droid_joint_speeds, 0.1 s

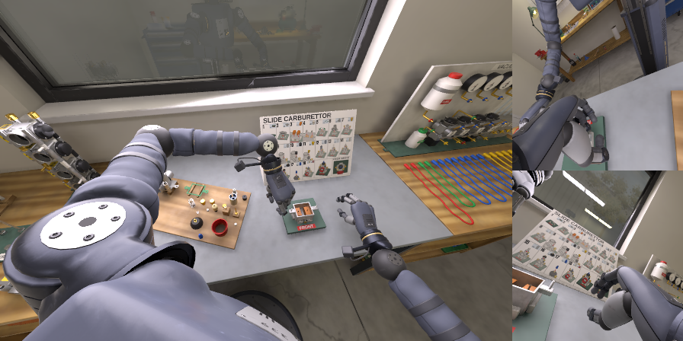R joints 27 39 -60 100 -46 -15 99, 562 -48 71, 52 49 -70, 64 32 70, 23, tips 15 28 125, 24 66 125, 6 65 125, -10 40 66, -21 40 59. L joints 67 51 -83 103 110 -70 -74, 412 150 100, -2 -1 -100, 48 88 -1, 13, tips 17 -27 106, 17 -67 108, 6 -43 74, -10 -40 66, -21 -39 60. Torso joints 722. Base. Head 32 48. Camera 117 42 632, 56 36 -74, 54 -84 0

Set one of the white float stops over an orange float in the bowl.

[0.00, 0.00, 0.00, 0.00, 0.00, 0.00, 0.00, 0.76, 0.000, 0.000, 0.000, 0.000, 0.000, 0.000, 0.000, 0.000, 0.000, 0.000, 0.000, 0.000, 0.000, 0.000, 0.000, -0.23, 0.68, 0.03, 0.54, -0.14, 0.48, 0.29, 0.95, 0.002, -0.017, 0.003, 0.000, 0.000, 0.000, 0.000, 0.000, 0.000, 0.000, 0.000, 0.000, 0.000, 0.000, 0.000, 0.000, 0.000, 0.000, 0.00, 0.00, 0.00]
